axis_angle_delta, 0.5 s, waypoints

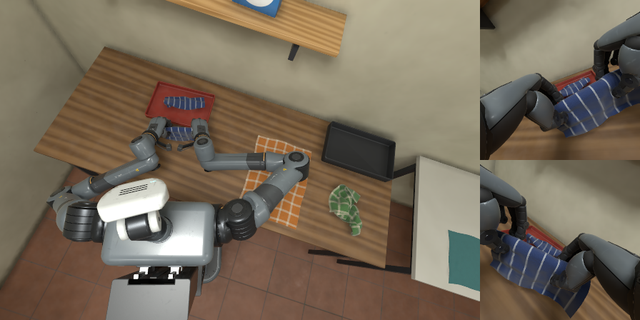R 508 -35 140, 27 21 -94, 96 2 28, 15, tips 16 24 124, 24 55 125, 6 57 126, -13 40 65. L 503 80 142, 27 -21 -94, -96 -2 -27, 11, tips 17 -31 123, 25 -59 124, 6 -59 124, -13 -41 61. Base. Camera 16 -136 1146, 33 -10 -94, 1 -99 11

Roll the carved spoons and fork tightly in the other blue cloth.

right position: 7.2 0.7 0.1; rotation: 0.14 -0.94 -0.30 3.6; gripper: 0.0; thumb: 0.0 0.5 -0.1; index: 0.0 -0.1 0.0; middle: 0.0 -0.2 -0.1; ring: 0.0 0.0 -0.1
left position: 7.5 0.7 0.0; rotation: -0.04 -0.93 -0.37 3.3; gripper: 0.8; thumb: 0.1 -0.3 0.0; index: 0.0 0.2 0.0; middle: 0.0 0.1 0.0; ring: 0.0 0.0 0.0
base: 0.0 0.0 0.0
